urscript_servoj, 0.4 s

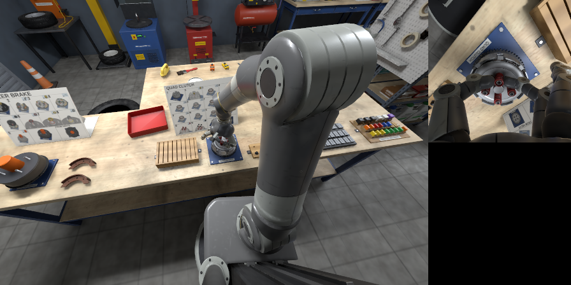R joints -14 13 -1 125 -12 48 -53, 467 95 94, 0 0 -100, 61 79 0, 15, tips 0 -21 158, 30 106 171, 0 17 160, -30 106 171. Torso joints 747. Camera 13 154 745, 58 -2 -82, -4 -100 0
servoj([-0.2495, 0.2347, -0.0247, 2.1849, -0.2072, 0.8429, -0.9216])
rq_move(230)
set_thumb([0.000, -0.021, 0.158])
set_index([0.030, 0.106, 0.171])
set_middle([0.000, 0.017, 0.160])
set_ring([-0.030, 0.106, 0.171])
set_torso([0.747])

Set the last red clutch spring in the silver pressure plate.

servoj([-0.2491, 0.2371, -0.0242, 2.1884, -0.2044, 0.8335, -0.9189])
rq_move(254)
set_thumb([0.000, -0.019, 0.157])
set_index([0.030, 0.105, 0.171])
set_middle([0.000, 0.013, 0.158])
set_ring([-0.030, 0.106, 0.170])
